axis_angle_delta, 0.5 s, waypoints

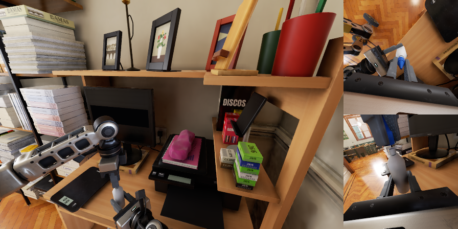R 420 309 845, 41 90 -14, 91 -41 1, 34. L 418 304 937, 0 0 -100, 88 48 0, 18. Camera 130 24 1315, 91 24 -34, 25 -97 0

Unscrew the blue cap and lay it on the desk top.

right position: 0.0 0.0 0.0; rotation: 0.50 0.20 0.84 0.1; gripper: 2.8
left position: 0.0 0.0 1.9; rotation: -0.07 0.07 -1.00 0.2; gripper: 1.1
